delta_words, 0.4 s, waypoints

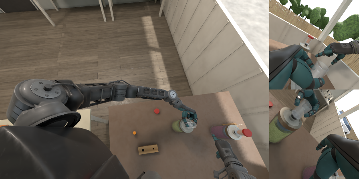R 490 702 -92, 34 94 1, 2 -2 100, 72, tips 15 -12 123, 15 106 123, 7 43 74, -10 41 66. L 360 696 29, 12 35 -93, -99 10 -9, 18, tips 24 -24 124, 14 -69 125, 7 -45 62, -10 -43 56. Base. Head 52 69. Camera 921, 0 93 36, 100 0 0

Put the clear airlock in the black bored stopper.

R left 2 tipaway 0t501500500m500500500r500500499 L left 2 down 1 near 1 ccw 1 tipleft 4 close 15t494471490i505529489m500500500r500500500 B500500500
